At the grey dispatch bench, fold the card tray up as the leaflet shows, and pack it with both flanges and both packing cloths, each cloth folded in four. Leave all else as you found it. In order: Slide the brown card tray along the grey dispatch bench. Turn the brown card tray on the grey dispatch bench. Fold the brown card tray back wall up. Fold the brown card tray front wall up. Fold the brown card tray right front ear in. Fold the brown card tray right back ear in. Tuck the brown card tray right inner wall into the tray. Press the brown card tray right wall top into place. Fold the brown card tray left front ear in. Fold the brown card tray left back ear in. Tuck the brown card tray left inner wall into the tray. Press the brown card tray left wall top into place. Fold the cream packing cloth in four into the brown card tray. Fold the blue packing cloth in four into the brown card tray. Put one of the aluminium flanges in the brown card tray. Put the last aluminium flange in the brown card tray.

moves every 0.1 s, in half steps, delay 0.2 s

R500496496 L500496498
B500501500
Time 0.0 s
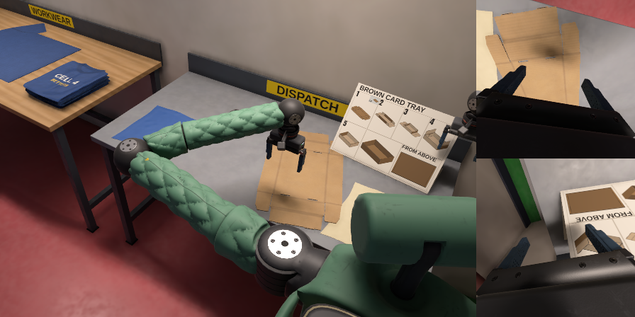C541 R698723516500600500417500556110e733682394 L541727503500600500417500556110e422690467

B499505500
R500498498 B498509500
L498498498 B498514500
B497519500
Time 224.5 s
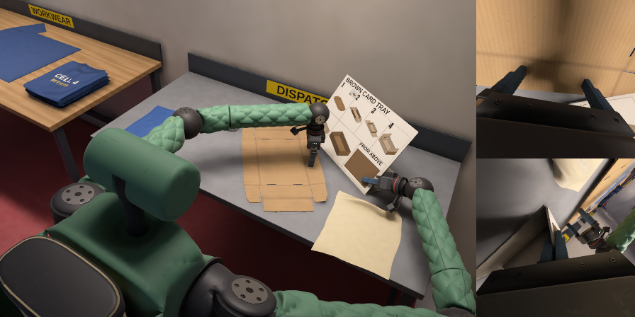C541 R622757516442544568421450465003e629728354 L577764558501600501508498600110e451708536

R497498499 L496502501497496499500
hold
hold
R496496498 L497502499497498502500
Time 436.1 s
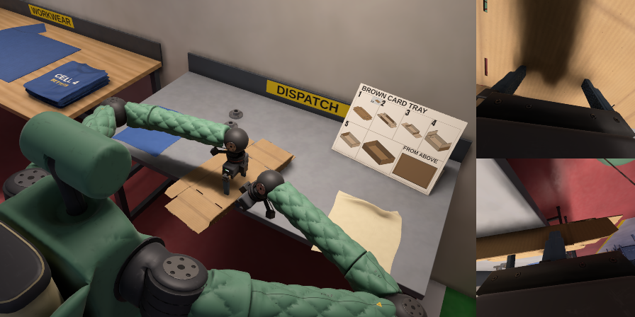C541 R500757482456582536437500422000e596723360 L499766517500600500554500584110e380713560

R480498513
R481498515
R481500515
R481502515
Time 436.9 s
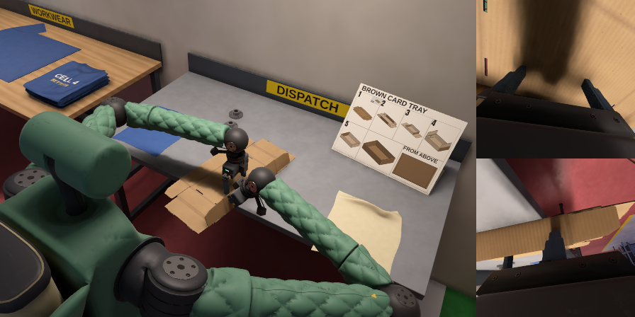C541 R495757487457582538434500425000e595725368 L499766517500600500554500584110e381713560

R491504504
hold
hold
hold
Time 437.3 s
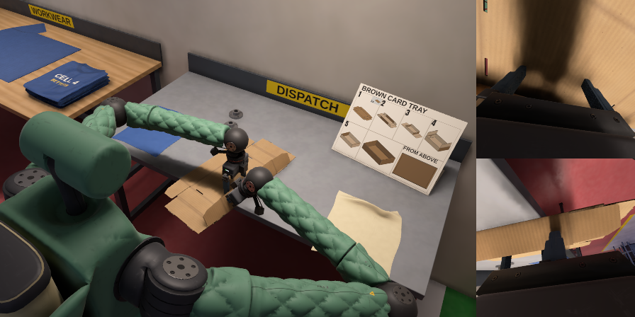C541 R493757489457582538433500425000e595727370 L499766517500600500554500584110e381713560

hold
R499496496
R504492492500502500500
R509492489
R514492486
R516496484e503488476
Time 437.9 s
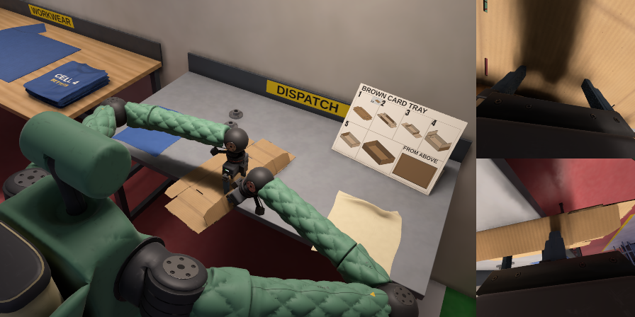C541 R494757488457582539433500426000e595726369 L499766517500600500554500584110e381713560

R515498483
R514500486
R508500490
R504498495
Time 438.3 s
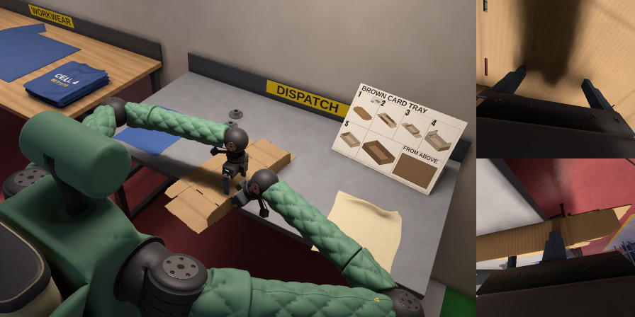C541 R498756484457582539433500426000e596723362 L499766517500600500554500584110e381712560

hold
hold
hold
hold
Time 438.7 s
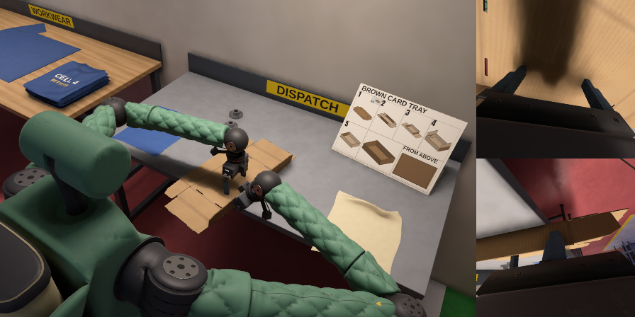C541 R500756483457582539433500426000e596723361 L499766517500600500554500584110e381712560

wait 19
R493498504 L498516497496498493500
R490498507 L499514498492498488500
R485496510 L498514497488498482500
R483496514 L498514497486498478500
R481498518498500497500 L496514498483498475500
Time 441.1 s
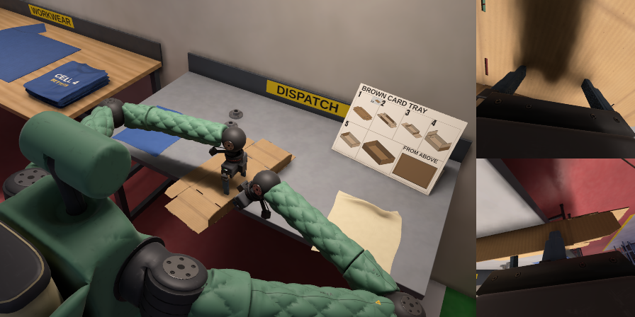C541 R499756484457582539433500426000e596723362 L499766517505600497554500584110e378714560

R480502516497500495500 L496514498483498475500
R480504516494500494500 L496512498484498477500
R481504515493500493500 L496512498486498478500
R481506515492500491500 L498514497488498482500
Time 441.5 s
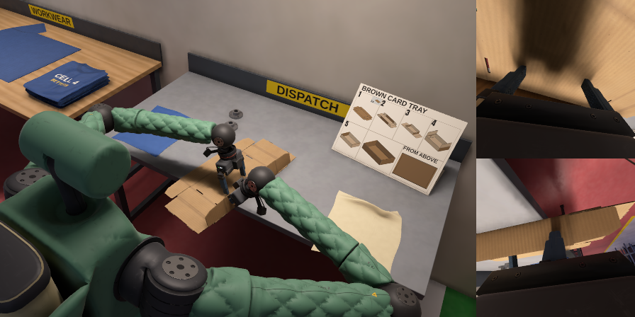C541 R495756487459584537433500426000e595724368 L499765517523596485554500584109e367720559

R481510515493500490500 L498514497492498488500
R482512512493500490500 L498514497496498493500
R483512511492500491500
R485514510492500491500
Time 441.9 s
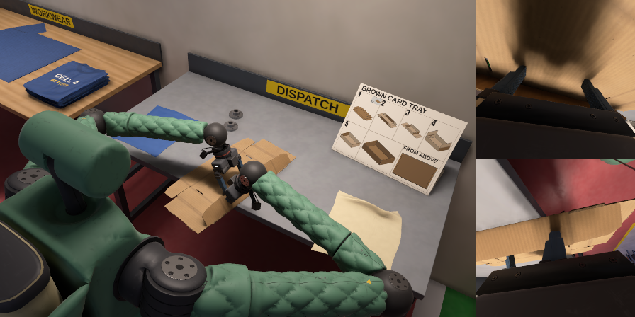C541 R492758490465588532433500426000e594724378 L499765517534591478554500584110e358725558

R485516510492500491500
R487518509494500494500
R487520509495498496500
hold
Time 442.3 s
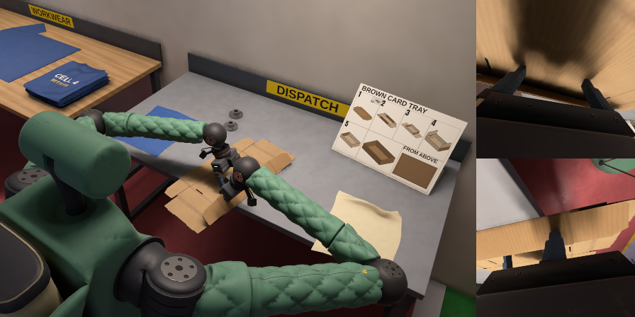C541 R491760491472592526432500426000e593724387 L499765517534591478554500584110e357725558

hold
R490516507500500500500
hold
hold
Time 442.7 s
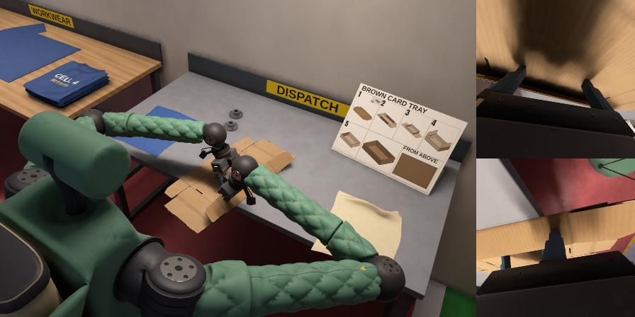C541 R491760491472593525433500426000e592724388 L499765517535591478554500584110e357726558

hold
hold
hold
hold
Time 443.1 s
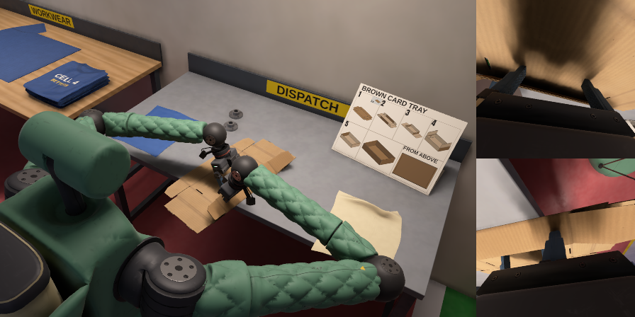C541 R490761492472593525433500426000e592724389 L499765517535591478555500584110e357726558

hold
hold
hold
hold
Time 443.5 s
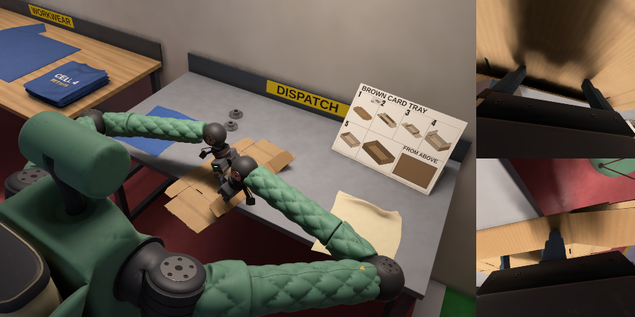C541 R490761492472593525433500426000e592724389 L499765517535591478555500584110e357726558

hold
hold
hold
R494506502
